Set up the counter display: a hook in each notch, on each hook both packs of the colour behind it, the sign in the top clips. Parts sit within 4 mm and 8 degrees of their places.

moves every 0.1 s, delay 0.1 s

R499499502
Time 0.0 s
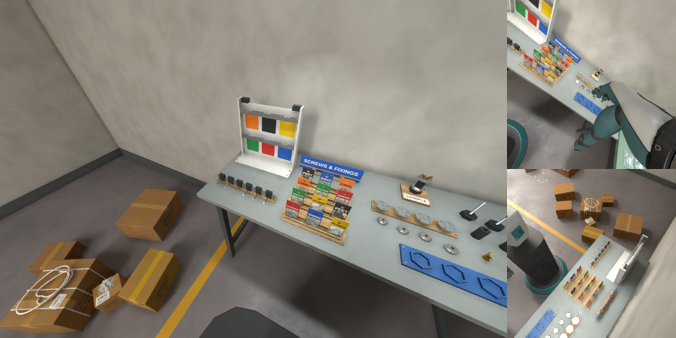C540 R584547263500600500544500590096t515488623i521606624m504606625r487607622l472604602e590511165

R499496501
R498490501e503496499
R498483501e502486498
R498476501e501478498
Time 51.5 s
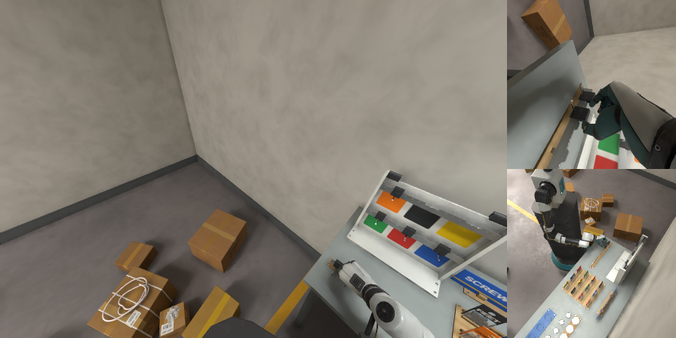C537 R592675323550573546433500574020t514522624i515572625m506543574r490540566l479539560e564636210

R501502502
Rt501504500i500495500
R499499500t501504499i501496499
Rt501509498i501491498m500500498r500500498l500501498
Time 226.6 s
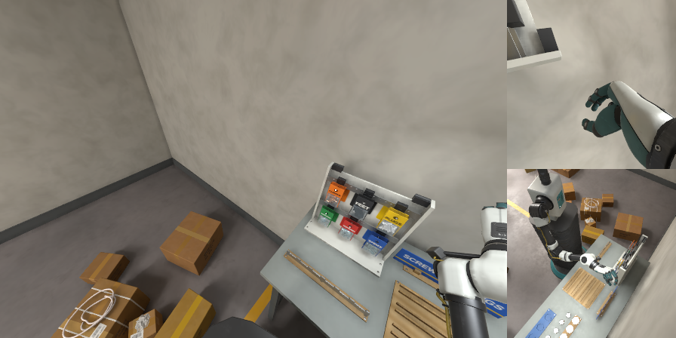C537 R665602322582550527516434573024t515527625i524566626m506566625r490540567l479539560e583627230

R517546503494505520500
R514545503493504521500
R512543503493503521500
R510543502494503521500
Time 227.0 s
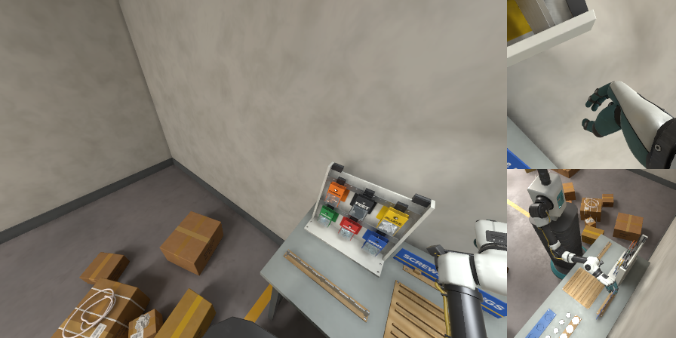C537 R671623323565574517538449577024t515527625i524566626m506566625r490540567l479539560e584624236

R508542501494503520500
R507540500494502520500
R507538500495502521500
R507535498495503522500
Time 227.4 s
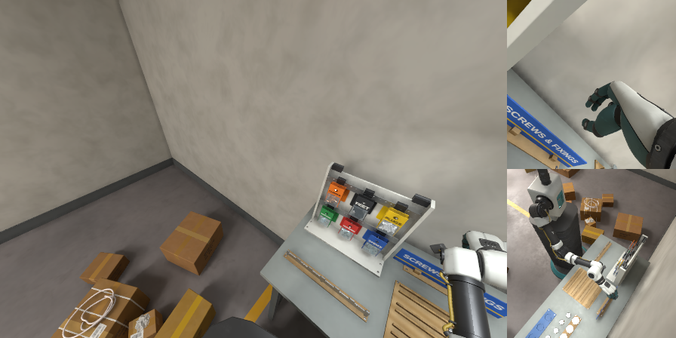C537 R674640323544589509552466579024t515527625i524566626m506566625r490540567l479539560e587621241

R506531495496504521500
R505526493496504520500
R505522491497504519500
R504516491498504516500
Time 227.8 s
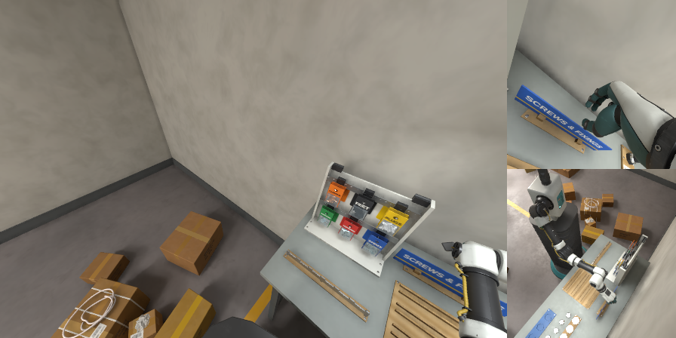C537 R675655320513599501564491577024t515527625i524566626m506566625r490540567l479539560e594612249

R502510492499503512500
R501504494500502507500
R500500496500501503500
hold
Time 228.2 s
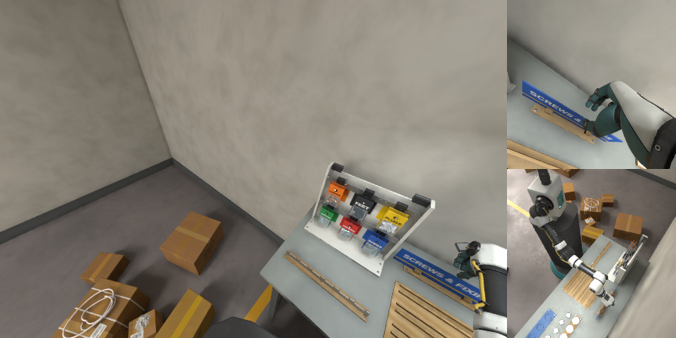C537 R676658318500600500567500575024t515527625i524566626m506566625r490540567l479539560e597608251

R498497500
hold
hold
hold
R498506499
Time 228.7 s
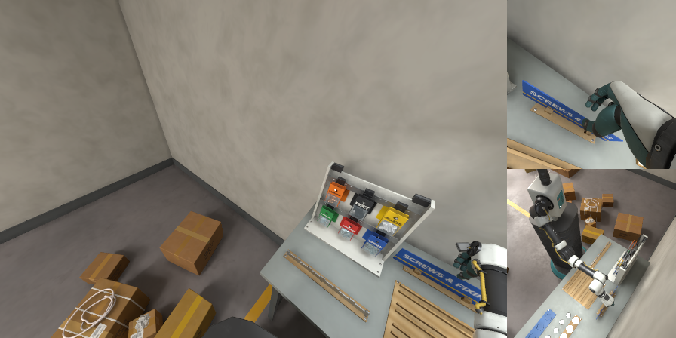C537 R676658318500600500567500575024t515527625i524566626m506566625r490540567l479539560e597607251

R498515499
R498522500
R499522500
R499517499
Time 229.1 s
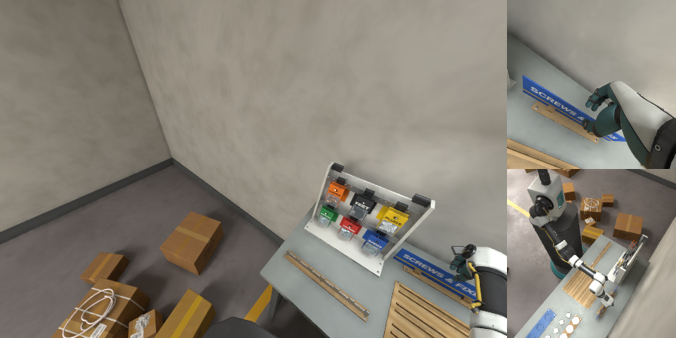C537 R676664318500600500567500575024t515527625i524566626m506566625r490540567l479539560e596607253

R499509499t500506500i500494500m500496501
hold
Rt500506500i500494500m500495500
Rt500505500i500494500m500494500
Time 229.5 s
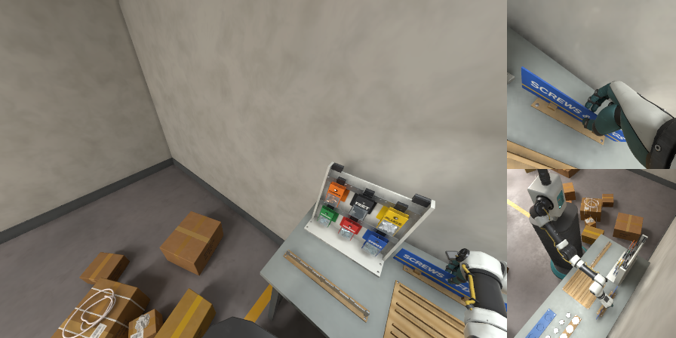C537 R676670318500600500567500575016t515531625i524562626m506563626r490540567l479539560e596605255

Rt500505500i500494500m500494500
Rt500505500i500493500m500495500
Rt500505500i500493500m500494500
Rt500505500m500494500
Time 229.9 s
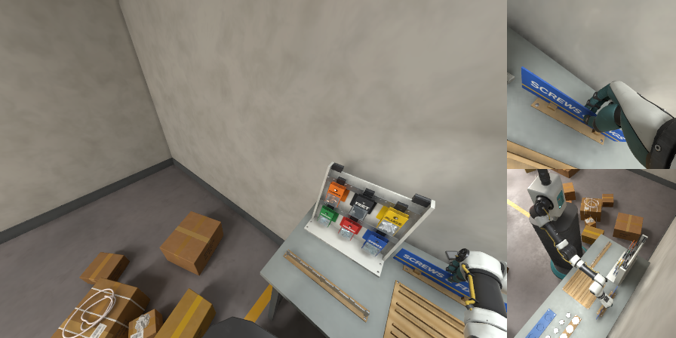C537 R676670318500600500567500575004t515537625i524555626m506557626r490540567l479539560e596606255

Rt500505498i499496498m500498498
Rt501513495i498493497m500496497r500500497l500500498
Rt502521491i497490495m499493495l501500497
Rt502522491i497489495r500500497
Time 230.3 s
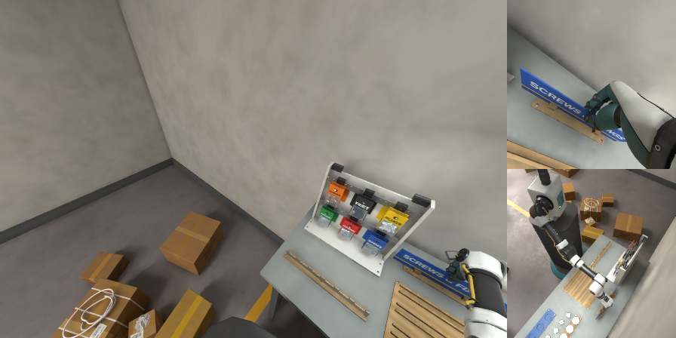C537 R676670318500600500567500575000t515539625i524553626m506553625r490540566l478539559e596606255

R498491499i497488495m499491496r500500497l501501497
R497482499r500500497
R498467498r500500497l500500498
R498452498i496488495r500500497l500500498
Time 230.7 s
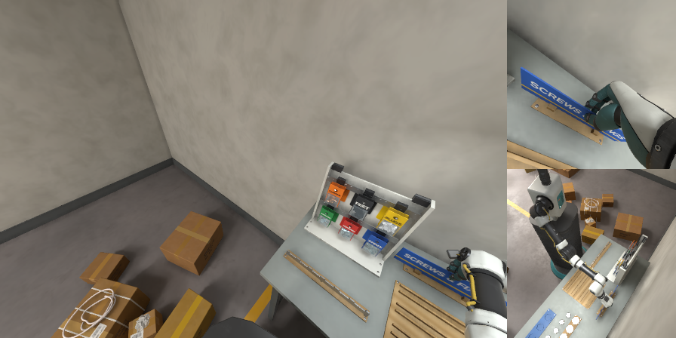C537 R676666318500600500567500575000t515540624i525552626m506553625r490540561l479540555e596608252

R498442498
R498440498t503521491r500501497l500501498
R498440498
R498440498
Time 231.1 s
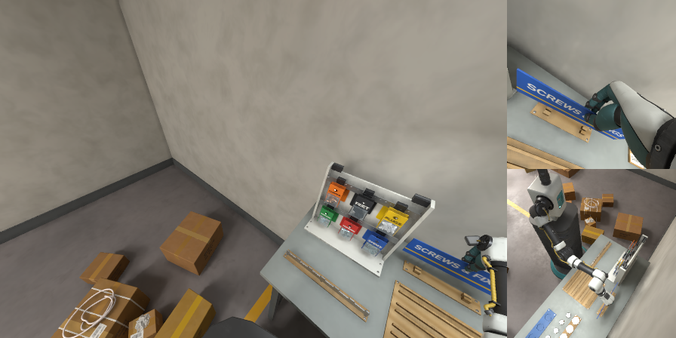C537 R676646318501600500567499575000t515540624i525552625m506553625r490540559l478540553e598607249

R498439498r500501499l500501498
R498440498
R498439498
R498439498r500501499
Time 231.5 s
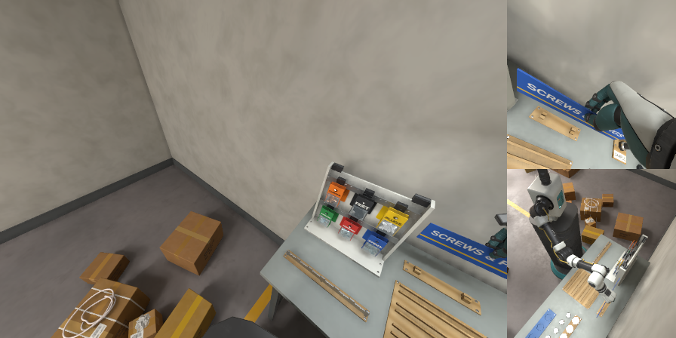C537 R676619317501600500567499575000t515540624i525552626m506553625r490541557l478542551e603599251

R498439498
R498440499
R495442501
R491443505
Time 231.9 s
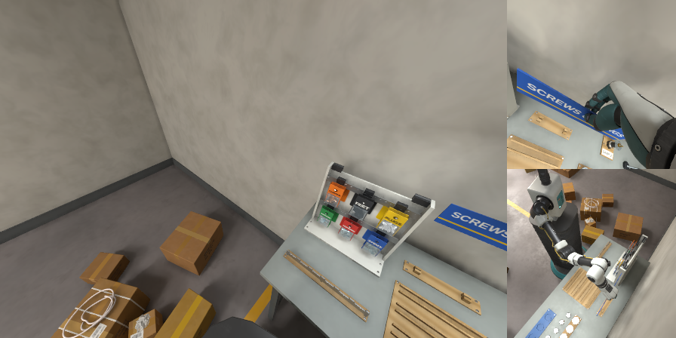C537 R676598316501600500567499575000t515540624i525552626m506553625r490542556l478542551e606590255

R481452513
R470466522
R461482531
R457492535
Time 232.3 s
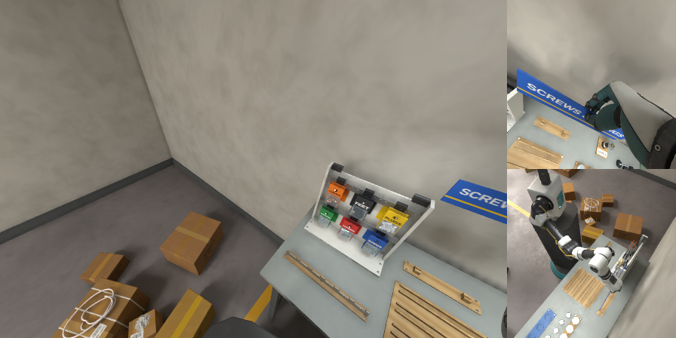C537 R669579322500600500567500575000t515540624i525552626m506553625r490542556l478542551e604580266

R454498537
R455500537
R454501537
R454501537
